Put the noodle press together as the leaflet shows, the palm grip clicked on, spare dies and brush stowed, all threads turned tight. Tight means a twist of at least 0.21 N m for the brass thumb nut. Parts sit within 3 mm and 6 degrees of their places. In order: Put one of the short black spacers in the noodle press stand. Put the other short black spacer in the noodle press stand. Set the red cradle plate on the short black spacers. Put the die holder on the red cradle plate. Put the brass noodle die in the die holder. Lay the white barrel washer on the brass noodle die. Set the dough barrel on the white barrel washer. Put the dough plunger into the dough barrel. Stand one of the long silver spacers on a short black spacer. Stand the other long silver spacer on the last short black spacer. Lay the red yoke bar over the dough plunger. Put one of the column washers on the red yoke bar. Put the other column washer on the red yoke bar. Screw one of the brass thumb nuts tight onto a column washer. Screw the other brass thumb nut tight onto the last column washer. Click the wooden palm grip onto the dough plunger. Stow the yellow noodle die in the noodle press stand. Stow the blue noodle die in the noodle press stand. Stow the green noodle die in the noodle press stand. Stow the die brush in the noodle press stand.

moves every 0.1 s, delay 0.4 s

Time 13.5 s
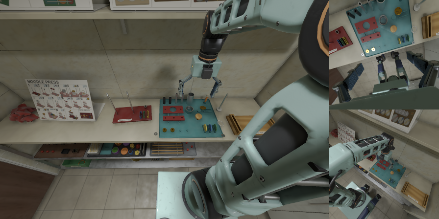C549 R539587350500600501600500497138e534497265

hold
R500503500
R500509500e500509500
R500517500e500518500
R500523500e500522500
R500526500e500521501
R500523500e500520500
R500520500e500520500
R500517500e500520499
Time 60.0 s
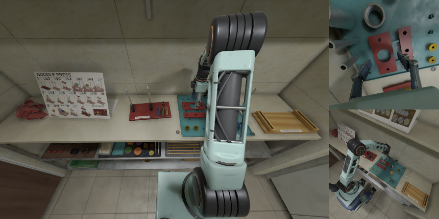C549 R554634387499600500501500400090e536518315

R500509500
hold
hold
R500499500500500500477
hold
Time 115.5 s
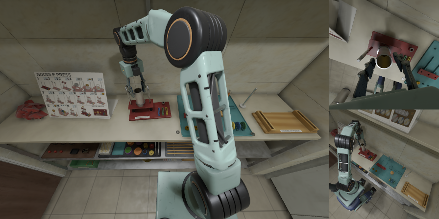C549 R461602378500600500578500562063e514516310

R505467504500502500468
R514472509501506500500
R525483514502510501500
R536495518503513502500
R545502520504515502500
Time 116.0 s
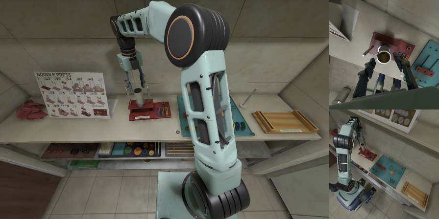C549 R461591378500600500578500562063e514515308

R551504517504514502500
R549504512504513501500
R543503508504514500500
R539503507505516499500
R539503506506517499500
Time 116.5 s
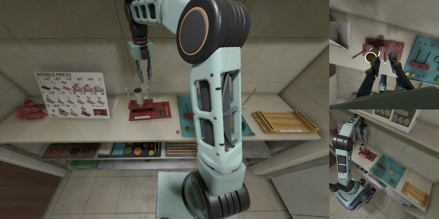C549 R477584386498600505589500545031e521511305

R541503505505518498500
R544503505505518498500
R547504505506517499500
R549504504506517499500
R551504504505517498500
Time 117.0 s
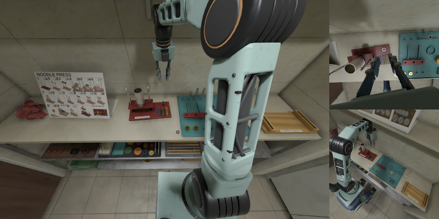C549 R504586390501599515599497514031e529505296

R551504504505517498500
R551504504505518498500
R551503504505518499500
R551504504506517499500
R550504503506517498500
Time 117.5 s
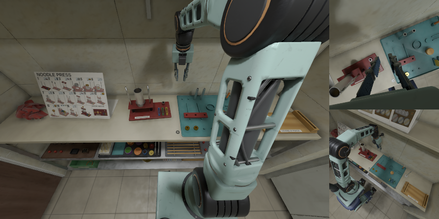C549 R531588393510597523598495480031e533503291

R548504502505518498500
R546504502505517498500
R547504502506517498500
R547504500505517498500
R547505499504517497500
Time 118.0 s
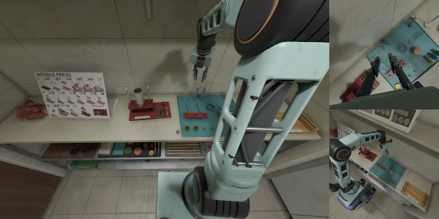C549 R556590394519594528587496451031e536503290

R551505499503516496500
R553505498503516496500
R554505497503517495500
R553506495502517494500
R551506495502517495500
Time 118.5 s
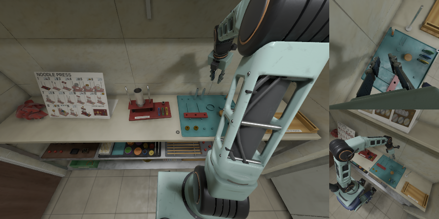C549 R585593394533590527564499423031e540505295

R550506494503517495500
R548506494503518494500e510514519
R544509495502516495500e511515520
R542513496502512496500e512517520
R535516498501507497500
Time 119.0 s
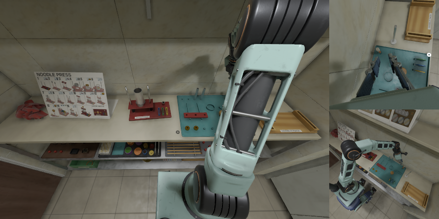C549 R612596392546587519539499408031e543510303

R524519500501503498500
R513516502
R505508501
hold
hold
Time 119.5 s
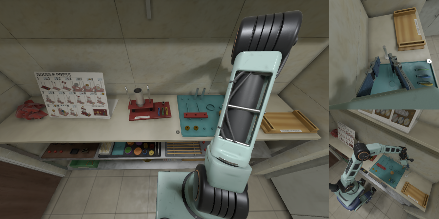C549 R637603389556582508514500401031e551520315

hold
R506507498
R512514496
R514518497
R512518501
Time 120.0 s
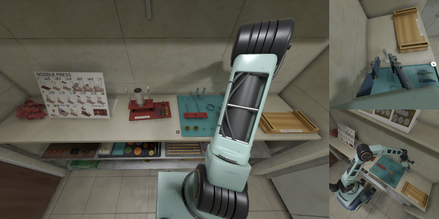C549 R639606390557582508514500401031e552521316

R510515502
R508512501
R505506500
hold
hold
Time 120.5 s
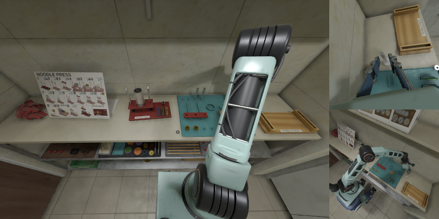C549 R645613389557582508514500401031e555524318

R500499500500500500468
hold
hold
hold
hold
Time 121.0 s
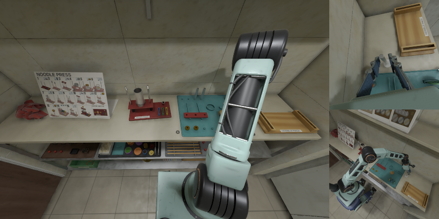C549 R647616389557582508514500401031e556526320

hold
hold
hold
R500489500
R500478500
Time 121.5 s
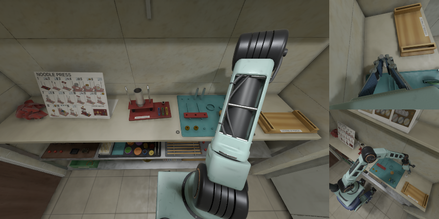C549 R647616389557582508514500401011e556526320

R500469500
R499466500
R491467501500499500500
R482471503500497500500
R467478505500495500500
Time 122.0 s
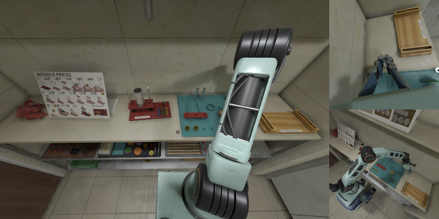C549 R647610389557582508514500401011e556524318

R454486506500494500500
R449490507500494500500
R448490507499494500500
R449490506499494501500
R448490505500494501500
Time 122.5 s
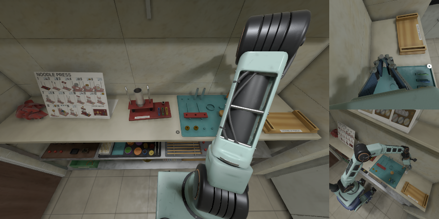C549 R633594391556582513521501402011e548515310

R448490504500493500500
R448491502499493500500
R448490501499493501500
R449490499500493501500
R448490497500493500500
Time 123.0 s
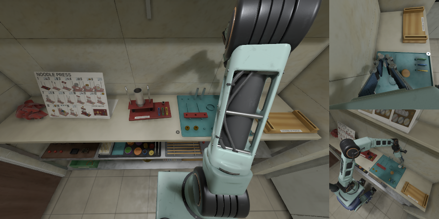C549 R604589394554582520533501406011e537508302

R448490496500494500500
R448490495500493501500
R449490493499493500500
R449490491499494500500
R448491491500494501500
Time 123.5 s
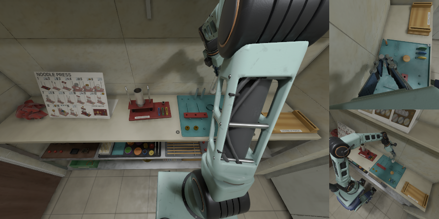C549 R578584394552582526544500410011e531504293

R449490489500493501500
R450491487500493500500
R450491485499493500500
R451490485499494500500
R451491483500494500500
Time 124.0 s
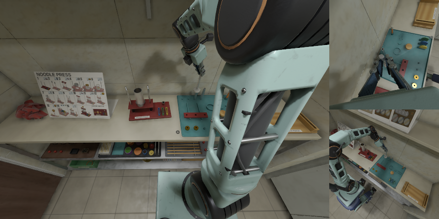C549 R547578389547582533557501418011e526500282

R451491482500493500500
R452491481500493501500
R452491480500493501500
R453491479499493500500
R453491478499493500500
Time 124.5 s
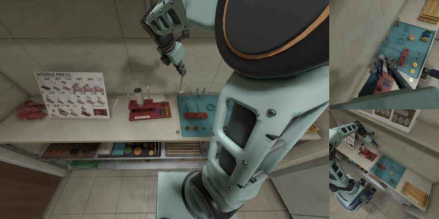C549 R519572380543582539567500426011e524499275

R453492477500493500500
R453491476500493500500
R454491476500493500500
R453492476500493500500
R453492477500493500500
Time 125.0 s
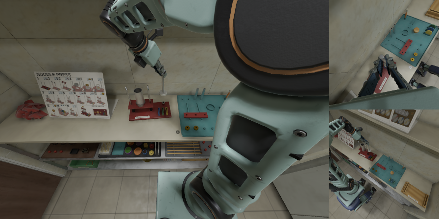C549 R492568369537582544576500435011e522498271

R456492481500493501500
R469495495
R484497508500498500500
R494500509
R499500504
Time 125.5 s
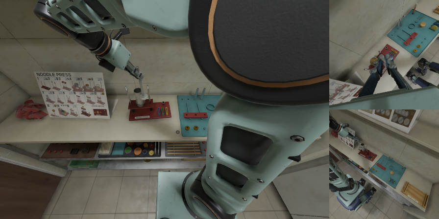C549 R466563356531582549584500446011e516499272

hold
hold
R499500510
R497499522
R496500534
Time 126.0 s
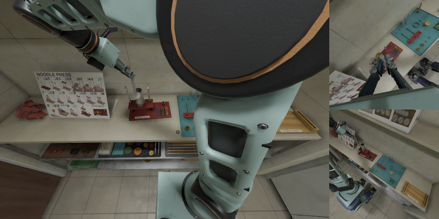C549 R462562359530582549585500448011e513501275

R496501538500500501500
R497504530
R498507517
R499505506
R500501501
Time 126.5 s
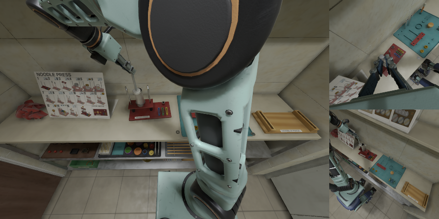C549 R461562370530582548585500447011e509503280

hold
hold
hold
R500502500
R500504499
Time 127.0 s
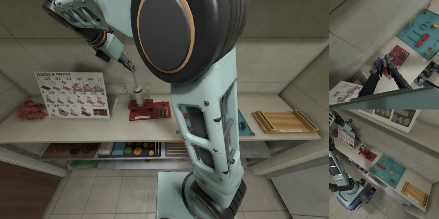C549 R460564377530582549585501447011e506505285

R501506499
R500505500
R500505500
R500505500
R500505500
R500505500
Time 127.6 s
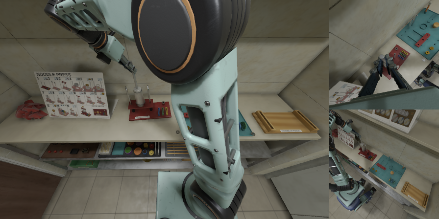C549 R461566376530582549585501447011e506505285

hold
hold
hold
R500512500
R500525500
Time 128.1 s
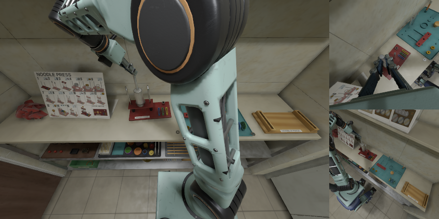C549 R461569376530582549585501447011e506505285

R500534500500500499500
R499537499
R499533499
R500524500
R501516500
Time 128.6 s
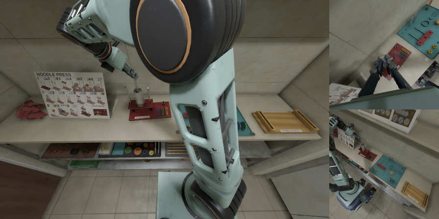C549 R461578377530582549585500447011e505506286

R501511500
R500505500
R500502500500500500513
hold
hold
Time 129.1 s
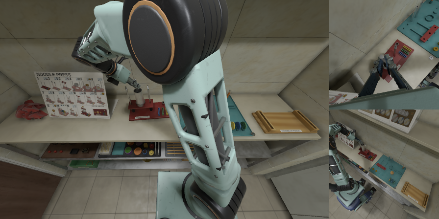C549 R460591376530582549585500447011e503507288

hold
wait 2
R497490495
R495479491500500500508
R496472493500501500500
R500473502499502500500
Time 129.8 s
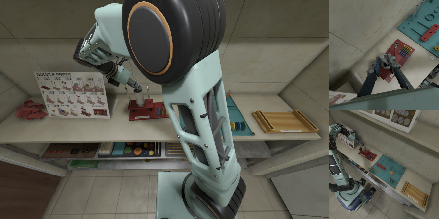C549 R460592377530582549585500447024e503508288

R511486519499505500500
R524500533499507501500
R536510534499507501500e507504518
R544512525499507501500
R548513516499508501500
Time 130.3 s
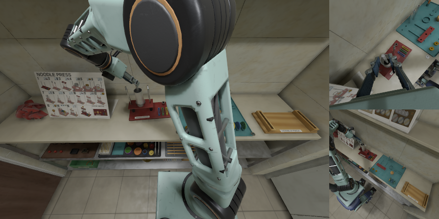C549 R459581375531582548584500446032e504506286

R549514511500509501500
R551514508500508501500
R551513505499507501500
R551513504499508501500
R551514505499509501500
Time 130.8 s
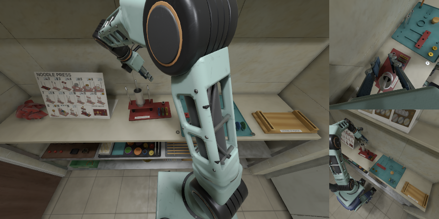C549 R482586389536584541575500433032e510507293

R550514506499508501500
R551514507499508500500
R550513509499507500500
R549513511499506501500
R549514513500507501500
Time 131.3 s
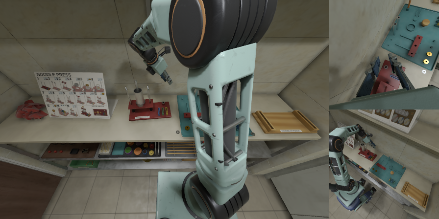C549 R508593392540585534565501424032e516506293

R549515515500507501500
R545519516500506501500
R540522516500505500500
R528523512
R515520507
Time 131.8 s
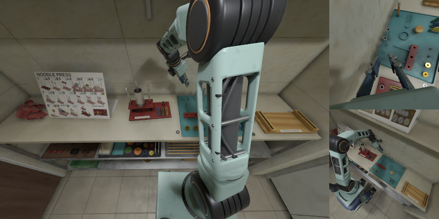C549 R536601397543586527553500415032e522507299

R506511502
R501503501
hold
hold
R504508503
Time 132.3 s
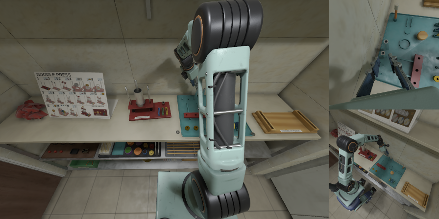C549 R554612404544587523547500412032e525513309

R508516507500500501500
R510519507
R510519506
R508516505
R506512504
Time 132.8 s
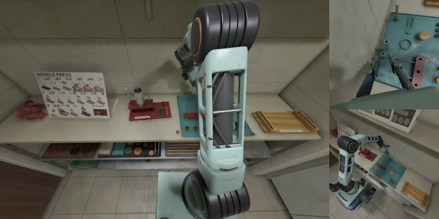C549 R556615405544587524547500412032e526515312

R504506501
hold
R500500500
R500500500500500500478
hold
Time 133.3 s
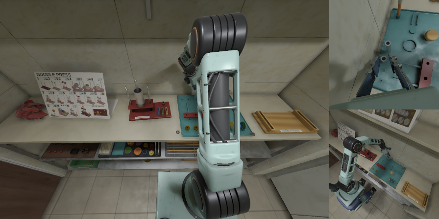C549 R560623408544587524547500412032e527518316

hold
hold
hold
hold
R500500501500500500493
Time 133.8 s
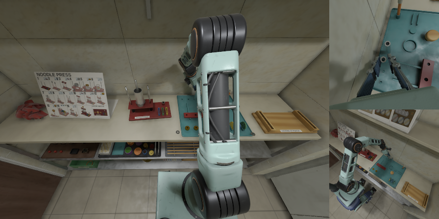C549 R561624408544587524547500412021e527519316

R500500501500500500504
hold
hold
hold
hold
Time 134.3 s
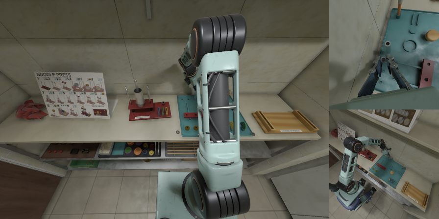C549 R561624408544587524547500412016e527519316

R499490500
R496480500
R484476499500497500500
R471479499500494500500e498490486
R461478498500492500500
R456476499500491500500
R453476498500490500500
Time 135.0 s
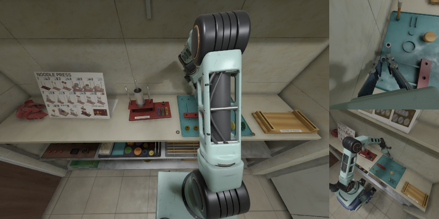C549 R557617408543587525549501413016e526516313

R453477497500490500500
R453477496500490500500
R454477494499491500500
R454477493499490500500
R454477491500490500500
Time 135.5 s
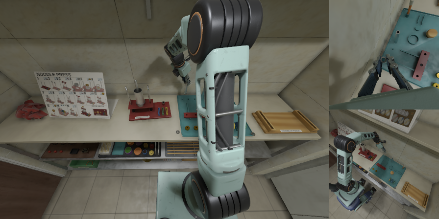C549 R533604407538587532564501423016e522511305

R455477490500491500500
R455477488500490501500
R456478487500490500500
R456478485500490500500
R456478484500491500500
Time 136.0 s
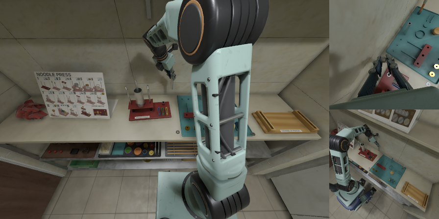C549 R508591403532587538577500436016e518508298

R455477483500491500500
R456478481499490500500
R457479480499490500500
R459479479500490501500
R458478478500490501500
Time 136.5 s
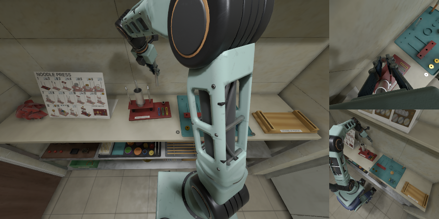C549 R483579395524587544587500451016e514506292

R459478477500491500500
R458480477500490500500
R462483479500491500500
R469488482500492500500
R481501489500495500500
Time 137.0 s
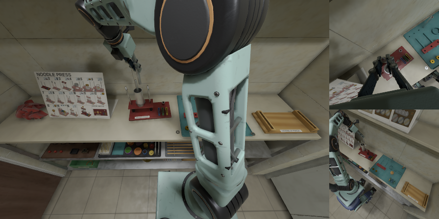C549 R462568384516587547594501467016e511505288

R492511496
R497510500
hold
hold
hold
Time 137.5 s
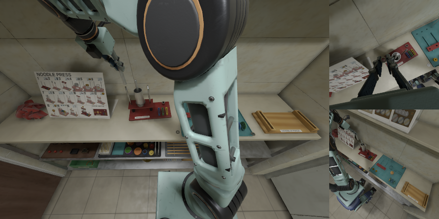C549 R445564375510587549598500480016e507505286

R501500500
R501502499
R500505499
R500506500
R500506500
R500505500
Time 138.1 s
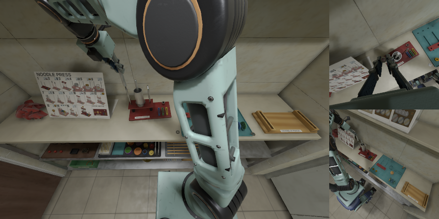C549 R445565375510587549598500480016e507506287

R500505500
R500505500
R500505500
R500505500
R500505500
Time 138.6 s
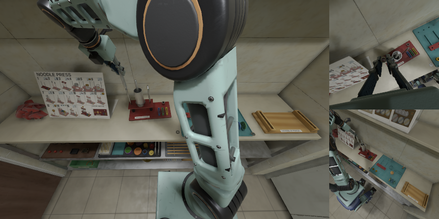C549 R445568375510587549598500479016e507505286

R500505500
R500505500
R500505500
R500505500
hold
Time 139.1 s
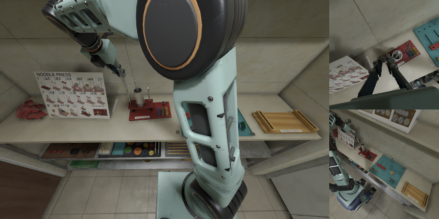C549 R445571375510587549598500479016e507506287

hold
hold
R500511499
R500523500
R500532500
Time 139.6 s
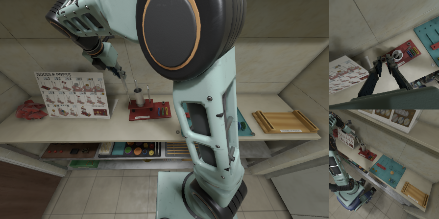C549 R445573375510587549598500479016e507506287

R500536500499500501500
R501538500
R501537500
R500530499
R500520499
